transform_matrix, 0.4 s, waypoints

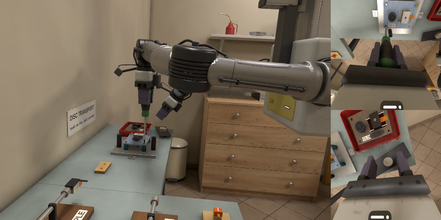R 492 -309 93, 55 -13 -82, -23 -97 0, 50. L 545 -36 204, 0 0 -100, -22 -98 0, 29. Base. Camera 461 836 350, 1 -98 -20, -100 -3 5
right matrix: 0.801 -0.230 0.552 0.492 -0.187 -0.973 -0.133 -0.309 0.568 0.003 -0.823 0.093; gripper: 0.050
left matrix: 0.977 -0.215 -0.002 0.545 -0.215 -0.977 0.003 -0.036 -0.002 -0.002 -1.000 0.204; gripper: 0.029
base: 0.000 0.000 0.000

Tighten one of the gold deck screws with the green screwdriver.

right matrix: 0.801 -0.229 0.552 0.492 -0.187 -0.973 -0.133 -0.309 0.568 0.003 -0.823 0.093
left matrix: 0.862 -0.508 0.005 0.546 -0.508 -0.862 -0.001 -0.036 0.005 -0.002 -1.000 0.200; gripper: 0.000
